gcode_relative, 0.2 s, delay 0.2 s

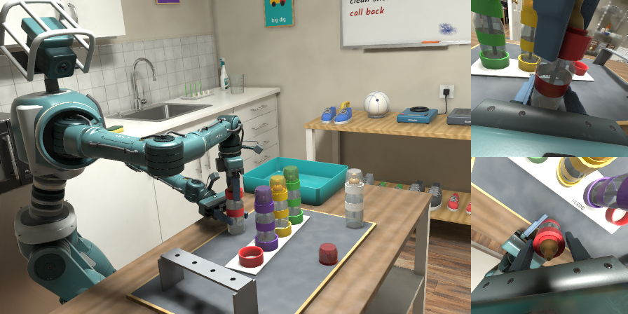R 467 -300 939, -1 0 -100, -18 -98 0, 62. L 469 -307 860, 32 -93 -20, -94 -33 1, 52. Base. Camera -1 -1432 1421, 38 88 -29, 91 -41 -8

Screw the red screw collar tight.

T1 G91 G1 X0.1 Y-0.4 Z0.1 A0.0 B0.0 C0.7 S47.8
T2 G91 G1 X0.0 Y0.0 Z0.0 A0.0 B0.0 C0.0 S45.9
